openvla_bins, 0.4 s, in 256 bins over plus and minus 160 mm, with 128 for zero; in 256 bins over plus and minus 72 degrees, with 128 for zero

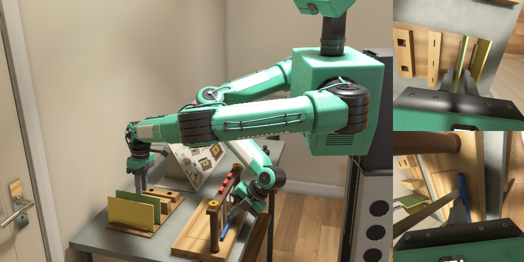R 114 284 1354, -58 66 47, 74 67 -3, 0. L -192 203 1406, -1 97 25, -39 23 -89, 24. Base. Camera 802, -3 -94 -35

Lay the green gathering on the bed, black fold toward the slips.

128 128 128 128 128 128 0 126 130 127 128 128 129 55 128 128 128
